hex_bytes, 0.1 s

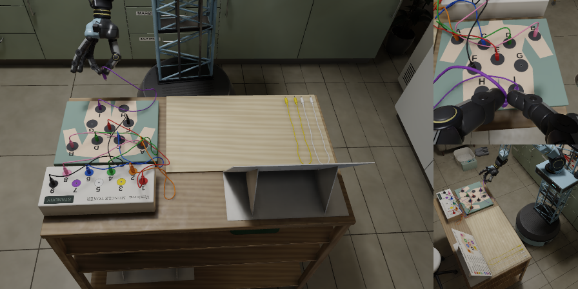R -361 988 1074, 0 75 -66, -100 2 3, 1, tips 0 -13 176, 30 95 176, 0 11 178, -30 94 176. Base. Camera 1970, 5 80 60, 100 -6 0

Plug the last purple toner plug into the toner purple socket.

8FE8058417B080E848FFF800800800800800800800800800800800800800800800
